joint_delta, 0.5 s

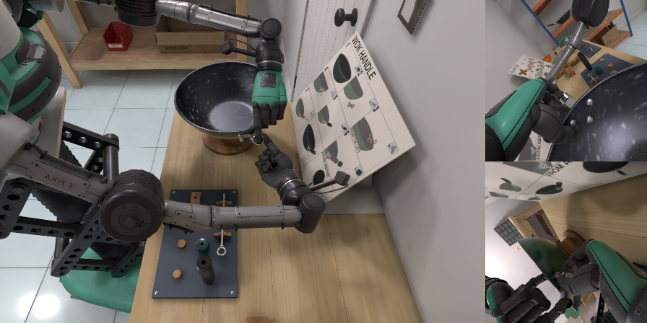R joints 46 21 -17 36 105 -100 57, 531 -157 129, -25 87 43, 20 48 -86, 0, tips 15 37 124, 16 57 126, 7 45 62, -10 43 56, -22 42 51. L joints 80 -6 -81 31 128 -74 -85, 518 -148 154, -10 -26 -96, 34 90 -28, 32, tips 17 -15 124, 16 -78 125, 6 -45 63, -10 -43 56, -22 -42 51. Torso joints 304. Base. Camera 341 -604 646, 17 60 -78, 96 -29 -1

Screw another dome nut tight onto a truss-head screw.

R497500501507501501505500t501511497i502489496m500500500r500500500l501499501 L500496500494500499496485t500480496i501513499m500500501r500500500l500500500 B500500500
